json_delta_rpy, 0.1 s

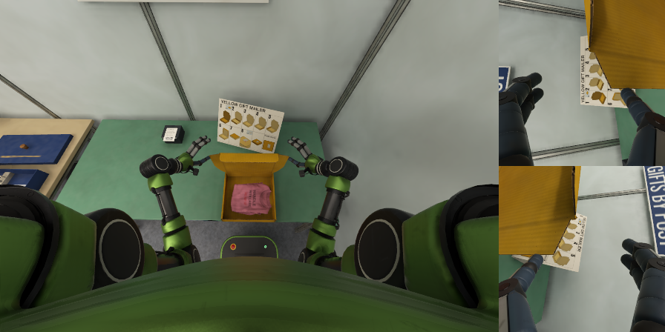R 514 -194 355, 73 65 -21, 15 14 98, 109, tips 0 -64 145, 12 62 147, -12 63 147. L 521 195 355, 72 -66 -20, -15 14 -98, 109, tips 0 64 146, 12 -62 147, -12 -62 147. Base. Head 0 62. Camera 97 0 993, 47 0 -88, 0 -100 0

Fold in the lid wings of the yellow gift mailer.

{"left": {"position": {"x": -0.2, "y": -1.7, "z": 0.1}, "grip": 0.87}}
